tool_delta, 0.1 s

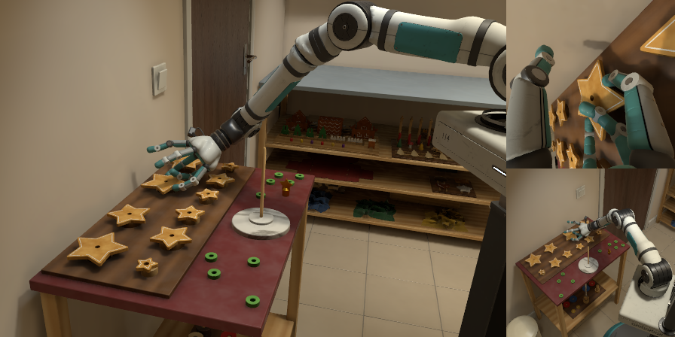R -200 522 1183, -78 54 -31, 63 68 -38, 82, tips 0 -93 146, 41 -15 148, -5 -8 130, -28 34 148, -86 -28 147. Base. Camera 566, 1 38 92, 100 -4 0

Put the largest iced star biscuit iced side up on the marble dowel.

R500500500500500500485t500500500i489506497m501500501r510493498
